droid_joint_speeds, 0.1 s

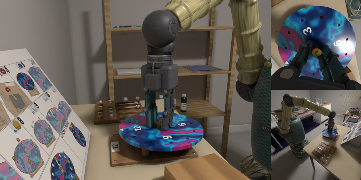R joints 154 -13 26 86 0 -66 164, 711 131 73, 0 -1 -100, -71 71 0, 31. Torso joints 246. Camera 889 599 284, -23 -94 -25, -97 24 -2

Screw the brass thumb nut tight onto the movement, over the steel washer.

[0.02, 0.00, 0.00, -0.02, 0.01, -0.04, 0.00, 0.72, 0.000]
